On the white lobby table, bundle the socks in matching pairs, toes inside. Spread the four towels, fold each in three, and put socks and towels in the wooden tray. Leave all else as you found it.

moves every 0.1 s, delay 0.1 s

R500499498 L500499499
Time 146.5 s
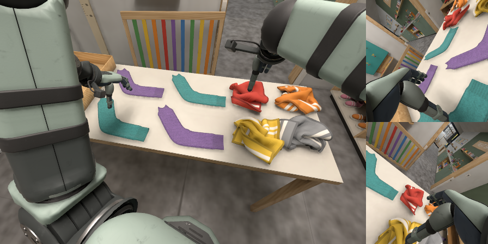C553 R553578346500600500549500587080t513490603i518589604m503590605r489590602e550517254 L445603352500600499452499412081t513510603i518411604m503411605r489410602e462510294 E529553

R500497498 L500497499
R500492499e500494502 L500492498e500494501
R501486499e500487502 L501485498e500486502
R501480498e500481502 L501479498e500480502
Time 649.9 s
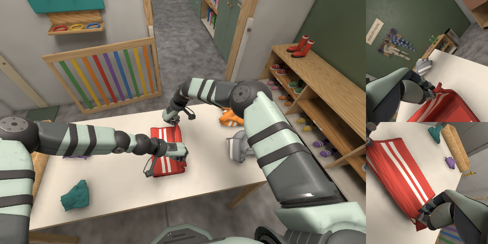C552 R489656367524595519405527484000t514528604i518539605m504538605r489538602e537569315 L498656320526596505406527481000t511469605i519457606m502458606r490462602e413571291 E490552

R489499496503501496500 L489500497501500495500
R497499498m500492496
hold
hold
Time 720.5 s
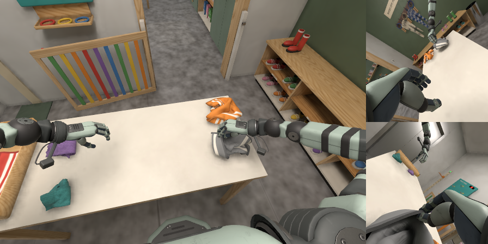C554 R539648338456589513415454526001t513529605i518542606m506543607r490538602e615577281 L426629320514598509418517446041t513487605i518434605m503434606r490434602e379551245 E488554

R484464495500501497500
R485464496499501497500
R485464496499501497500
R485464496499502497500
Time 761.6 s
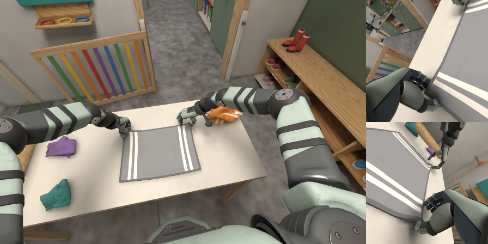C554 R505668366497600501401496517040t512513604i517565605m503565605r490566602e567580317 L431668352497598479484479404040t513487605i518434605m503434606r490434602e409571287 E488554

L499499500
R503498500 L498498501
R506496502 L495497503
R510495504 L492495504
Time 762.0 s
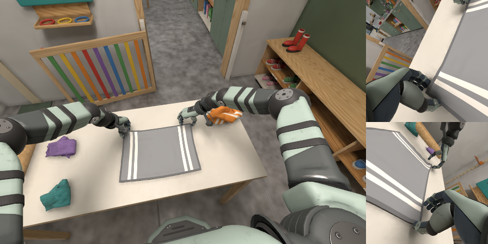C554 R506668366497600501401496517040t512513604i517565605m503565605r490566602e567580317 L431668353497598479484479404040t513487605i518434605m503434606r490434602e409571287 E488554

R511495504 L491495505
R511495504 L491495505
R511495504 L491495505
R509493502500499500500e503501498 L492493503501502500500
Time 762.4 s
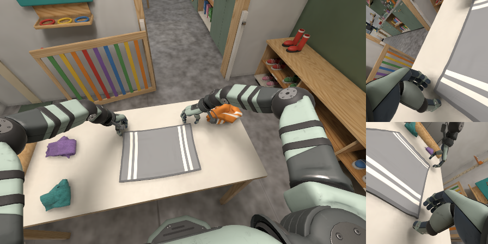C554 R510666369496600501401496517040t512513604i517565605m503565605r490566602e569579316 L427666355497598479484479404040t513487605i518434605m503434606r490434602e409571287 E488554

R505488496500498501500 L494489499503508500500
R502484491500498501500 L495486495505513499500
R500481490501497501500 L496485494505514498500
R500481489500497501500 L496485494505515498500
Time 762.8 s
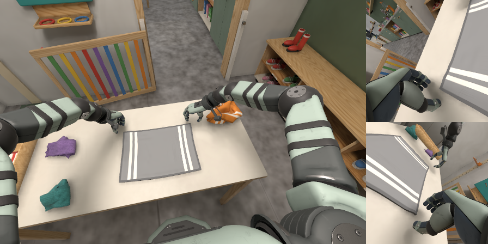C554 R513661368495600501401495515040t512513604i517565605m503565605r490566602e572576315 L424662356496599483474483405040t513487605i518434605m503434606r490434602e406568285 E488554

R500482490500497501500 L496485495505515498500
R501483490500497501500 L496485494505515498500
R501483490500497501500 L497485494505515498500
R501484491500497501500 L497487495504512498500
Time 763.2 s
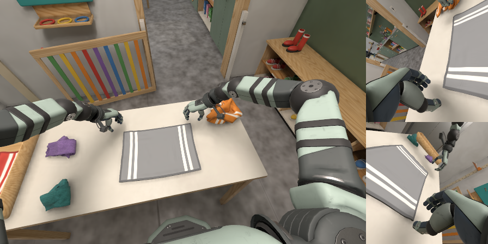C554 R513654364494600501401494510040t512513604i517565605m503565605r490566602e576571314 L422656355496600492453491412040t513487605i518434605m503434606r490434602e400564280 E488554

L498493496502507499500
hold
R500500499
hold
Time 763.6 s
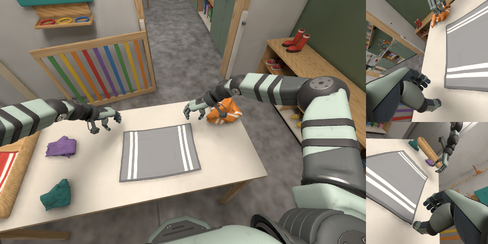C554 R513650362493600501401493508040t512513604i517565605m503565605r490566602e578568313 L422653354497600496443495418040t513487605i518434605m503434606r490434602e398563278 E488554

hold
R488499486500499500500t500503500i500497500m500498500r500497500 L502500499501503499500t500497500i500502501m500503500r500503500
R475501474500498500500t500506500i500495500m500495500r500495500 L503501498501507499500t500495500i500504501m500505500r500505500
R468501468500497500500t500502500i500499500m501500500e493502503 L503502498501509499500i500505501
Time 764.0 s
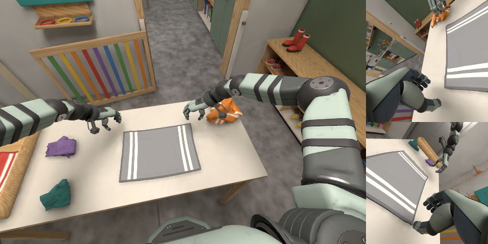C554 R511650360493600500401493507039t512513604i517565605m503565605r490565602e578568313 L422653354497600496442495419040t513486605i518434605m503435606r490435602e398563278 E488554

R469501469500497500500t501509499i500496500m500498500e490502504 L504503498501509499500i500502499m500502499
R470502469500497500500t500501500i500499500e489502504 L504503498501509499500t500490498i500506499m500504499e503508504
R470503469500497499500t500502500i500498500m500499500e487503505 L504503498500509500500t500498500i500503500m500501500e503509503
R470502468500497499500t500509498i500494499m500496499 L504502498500509500500t500501500i500501500
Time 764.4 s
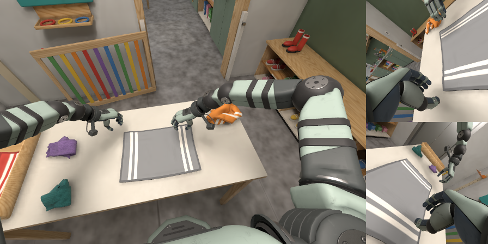C554 R498652348493600500400493503029t513520604i517560605m503562605r490561602e575569314 L423655353498600498431497427029t513481605i518439605m503440605r490439602e399565279 E488554

R470501469500497500500t500499500i500499500m500500501 L504501498501509499500
R470502469500497500500i500501500m500499500 L503502498501509499500
R470502469500497500500 L504502498501509499500
R470501469500497500500 L504503498501509499500
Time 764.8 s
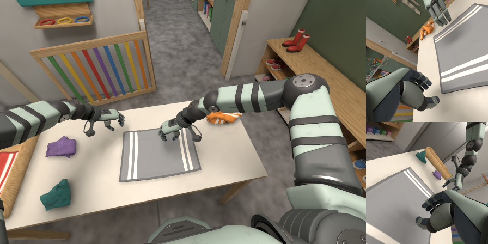C554 R485652335494600500400494498026t513521604i517558605m503561605r490561602e568569316 L425656353499600499422498437028t513481604i518440605m503440605r490439602e400567280 E488554

R471501469500497500500 L504503498501509499500
R470502469500497500500e476506504 L504502498501509500500
R471503471500497500500e474508503 L505502498500509500500
R473505476500497500500e473508502 L505504498500509499500
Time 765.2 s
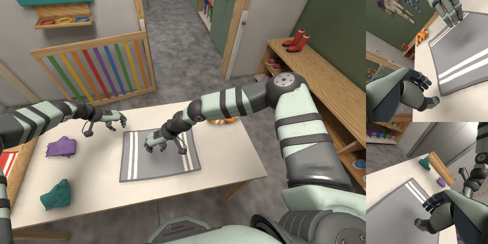C554 R472653322495600500400495494029t513518604i517560605m503560605r490561602e559570318 L426657353500600500414500448029t513481604i518440605m503440605r490439602e402569282 E488554

R475508482500497500500e473508501 L506506498500509499500
R476510486e474511500 L506507499501509499500
R476510487500498500500 L507507498501510499500
R476510487 L506507498501509499500
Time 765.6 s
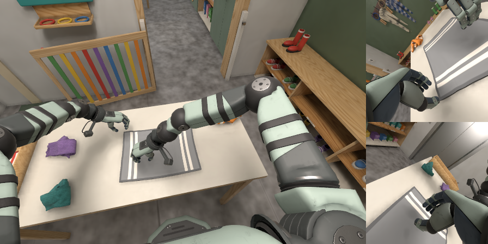C554 R460657314495600500401495490029t513518604i517560605m503560605r490561602e547573319 L429660353501600500408501460029t513481604i518440605m503440605r490439602e405573284 E488554

R476510487500498500500 L507507498500509499500
R476510486 L507506498500509499500
R476510486501498500500 L507507498500510499500
R476510486501498500500 L507507498501510499500
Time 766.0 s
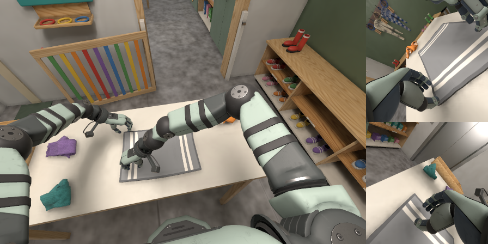C554 R448662308496600499401495487029t513518604i517560605m503560605r490561602e533578317 L432664352503600500403503475029t513481604i518440605m503440605r490439602e409579287 E488554

R478510487500498500500 L507506498501509499500
R487505492 L504503498
R496501497
hold
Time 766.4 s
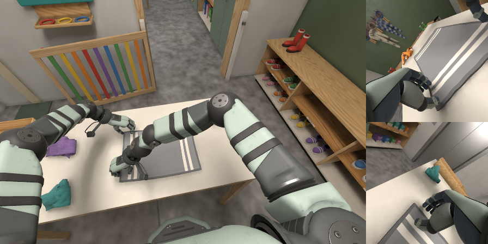C554 R441665304496600499401496485029t513518604i517560605m503560605r490561602e527581314 L433666352505600501401505485029t513481604i518440605m503440605r490439602e412582288 E488554

hold
hold
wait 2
R502499500
hold
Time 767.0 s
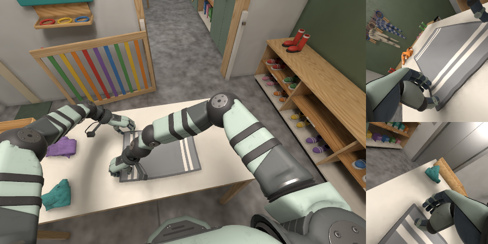C554 R440665305496600499401496485029t513518604i517560605m503560605r490561602e526581314 L433666352505600501401505485029t513481604i518440605m503440605r490439602e412582288 E488554

hold
hold
R501506499e500508499 L502506499
R501512499e499513498 L502511499
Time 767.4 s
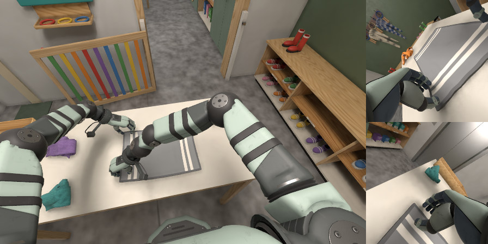C554 R441665305496600500401496485029t513518604i517560605m503560605r490561602e527581315 L433666352505600501401505485029t513481604i518440605m503440605r490439602e412582288 E488554

R502510499 L502509498
hold
hold
hold
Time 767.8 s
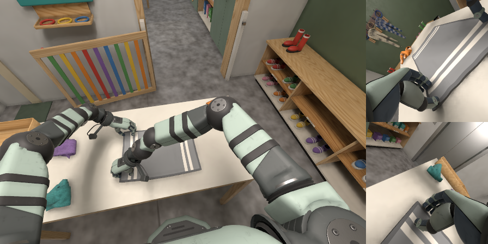C554 R441669305496600499401496485029t513518604i517560605m503560605r490561602e527584314 L434670352505600501401505485029t513481604i518440605m503440605r490439602e413586288 E488554

hold
hold
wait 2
R501501499 L502500498
R501502499 L502501498
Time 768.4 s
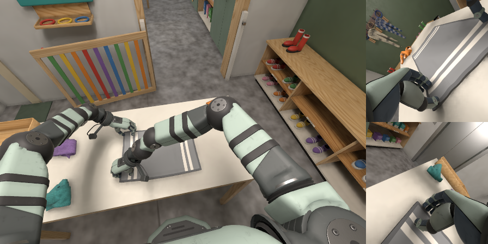C554 R441669305496600499401496485029t513518604i517560605m503560605r490561602e527584314 L433670352505600501401505485029t513481604i518440605m503440605r490439602e413586288 E488554

R501503499 L502502498
R501503500 L501503499
R501503499 L501503499
R501502499 L502503498
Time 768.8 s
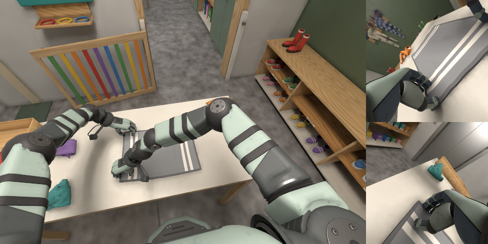C554 R441671305496600499401496485029t513518604i517560605m503560605r490561602e526585314 L433671352505600501401505485029t513481604i518440605m503440605r490439602e414587289 E488554

R501502499 L501502498
R501503499 L501502498
hold
hold
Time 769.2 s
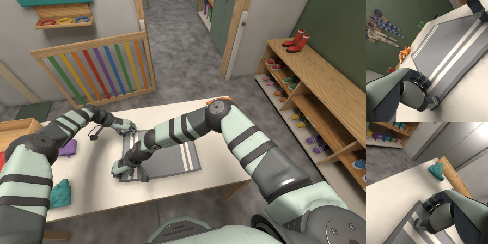C554 R441672305496600500401496485029t513518604i517560605m503560605r490561602e526586314 L433672352505600501401505485029t513482604i518440605m503440605r490439602e414588289 E488554

Rt500504500i500498500m500499500r500497500 L501502498t500499500i500501500m500502500r500502500
Rt501513497i500493498m500497499r500494500 Lt500495500i500504500m500505500r500505500
Rt502523493i500487496m500494498
Rt503527490i500485495m500492497r500496500 Li500504500m500505500r500505500
Rm500493498r500497500 Lt500495500i500504500m500505500r500505500
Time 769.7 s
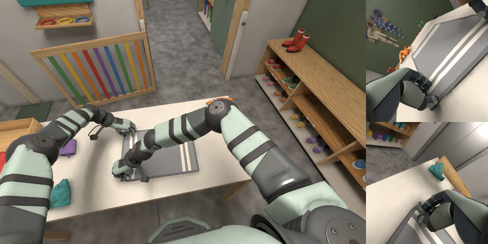C554 R441672305496600499401496485008t513533600i517551603m503556604r490556602e526586314 L433672352504600501401505485023t513479605i518444605m503444605r490443602e414588289 E488554

Rt502512495i499491498m500494499r500497500 Li500504500m500505500r500505500
Rr500496500 Lt500495500i500504500m500505500r500505500
Rt502513495i499489497m500496500r500496500 Lt500495500i500504500m500505500r500505500
Rt502514494i500488497m500495500r500496500 Lt500495500i500504500m500505500r500505500
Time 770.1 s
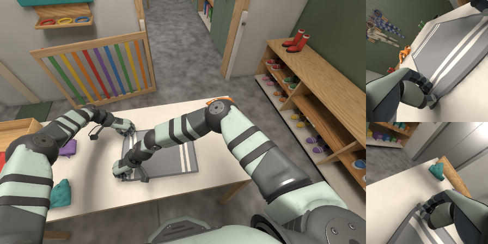C554 R441672305496600499401496485000t513537600i517550603m503550603r490552602e526586314 L433672352504600501401505485014t513476605i518448605m503450605r490449602e414588289 E488554

Rt502515493i500487496m500495499r500496500 Lt500495500i500505500m500506500r500505500
Rt502516492i500486495m500494498r500496500 Lt500494500i500505500m500506500r500505500
Rt502517492i499486495m501494498 Lt500494500i500505500m500506500r500505500
Ri499485494m501494498r500498500 Lt500494500i500505500m500506500r500505500
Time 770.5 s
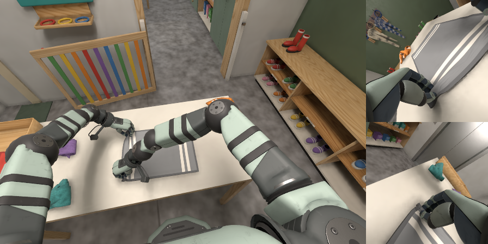C554 R441672305496600499401496485000t514537601i518549604m503548603r490547602e526586314 L434672352505600501401505485005t513471605i518453606m503455606r490455602e414588289 E488554

Rt502518491m501494498r500498500 Lt500492499i500506499m500507499r500506500
Rm500493498 Lt500497499i500507499m500502499
Li500506498
Ri500484494r500499500 Lt500493498i500504499m500503498
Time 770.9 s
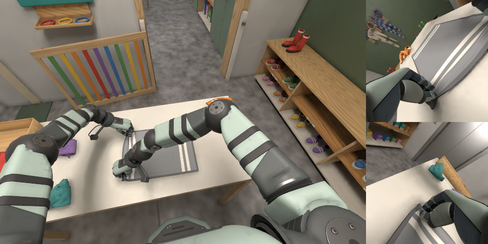C554 R441672305496600499401496485000t513537601i516549604m503548604r490545602e526586314 L434672353505600501401505485002t512471606i518456606m503458607r490461603e414588289 E488554

Rt503519491m501493497r500499500 Lt501482494i499507497m501507497
Rt503519490 Lt503471488i498513494m501510495
Rt503520490i501484493m501493497r500498500 Lt504465483i498517491m501511494
Ri501483493
hold
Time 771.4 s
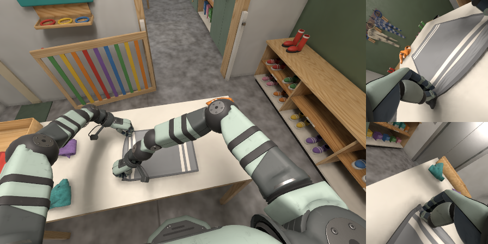C554 R441672305496600499401496485000t513537602i514549605m503547604r490544602e526586314 L433672352505600501401505485000t512469605i518456606m504459606r490462602e414588289 E488554

hold
Rm501492497
R502499500 L502501498
R503497500 L503499498500501501500
R503496500500500501500t503521489r500499500 L504497498500501502500
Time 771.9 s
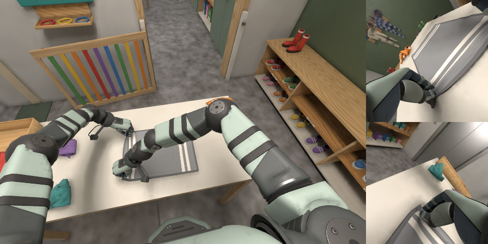C554 R441671305496600499401496485000t513537602i514548605m503547605r490543602e526586314 L434672352504600501401504485000t513468605i517456606m505458606r490462602e415588289 E488554

R503494500 L504495498500500502500
R506491500500500502500 L507491499500499503500
R511486500500500503500 L511486499501500505500
R515482500499500505500 L515482500502500507500
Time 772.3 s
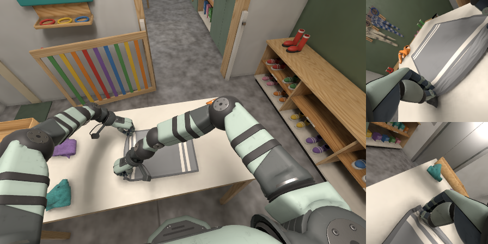C554 R444668305493600499401493485000t513537602i514549605m503547605r490542602e530584315 L436669352500600502401500485000t513468605i517456606m505458606r490462602e415581290 E488554

R516481502499500505500 L516480500502500508500
R515484502499500504500 L516483500501500508500
R514486502499500504500 L515486500501500508500
R514489501499500505500e522502503 L514489500501499507500
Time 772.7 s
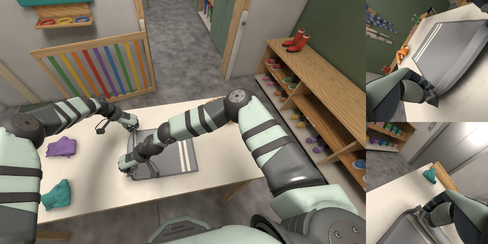C554 R448662306487599498402487485000t513537602i514549605m503547605r490542602e537581317 L441662353490599504402490485000t513468605i517456606m505458606r490462602e416572291 E488554

R514490501499500505500 L513489500502499507500
R514490501499500505500 L514489500502499507500
R514489501500500505500i502482492 L514489500502500507500
R515491501499500506500 L515491501502500507500
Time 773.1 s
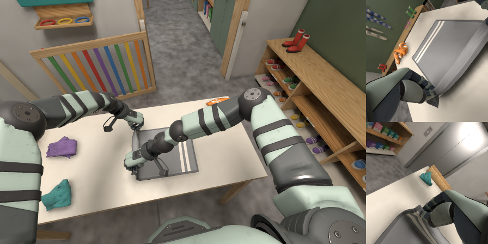C554 R454658307479598497403479485000t514537602i517549605m503547605r490542602e549581319 L447658354478597506404479483000t513468605i517456606m505459606r490462602e422563292 E488554

R518496502499500507500t502521489i500482492m501492496 L519496501502499508500e518496504
R522499503499500507500t500521489i494484493r500499500 L522499501502499509500
R523500503499500508500m500494497 L522499502502499509500
R520501502499500508500 L520500502502499508500
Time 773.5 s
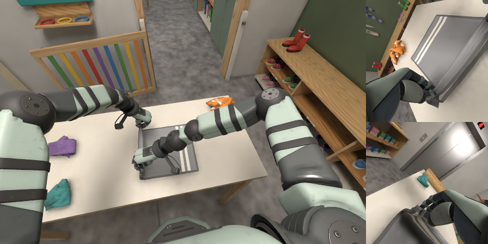C554 R461655308470595496406470486000t515538602i522547605m504544604r490542602e558581318 L454656355468594508406470482000t513468605i517456606m505459606r490462602e428560293 E488554

R516505501499500506500i494483493 L516505501502499506500
R513507501499500504500m501493497 L512507500502499504500
R511508501499500503500r500499500 L511508500501499504500
R511508501499500504500t501522488 L511507501501499504500
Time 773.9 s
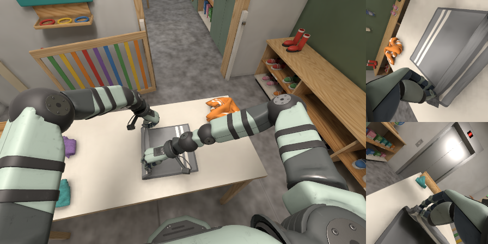C554 R468658309462592494409462486000t516538602i523546606m503544604r490541602e568586316 L461658356459591510410462479000t513468605i517456606m505459606r490462602e438560295 E488554

R512507501500500504500 L512507501501500504500
R511507501500500503500 L511507500501500504500
R508507500500500502500 L509507500501499503500
R506508500500500502500 L507508500501499502500
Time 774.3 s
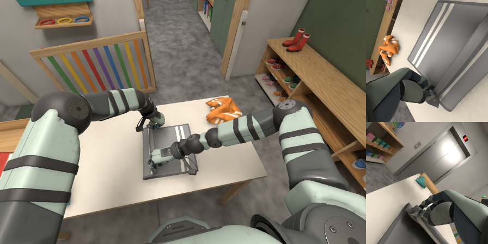C554 R472661309458590494411457486000t516538602i523546606m503544604r490541603e571588314 L465661356455589511412458479000t513468605i517457605m505459606r490462602e443563296 E488554

R506509500 L506508500
R506509500499500501500i493483492 L505508500501500501500
R506508500499500502500 L506508500501500502500
R505506500t501523488 L505506499
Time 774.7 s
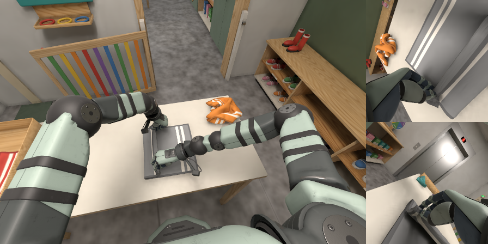C554 R475664310456589493411455487000t515538602i522547606m503544604r490540603e573591313 L468665357453588511413456478000t513468605i517457605m505459606r490462602e447566297 E488554

Rr500499500
R500500499m501493497
hold
Ri496481491
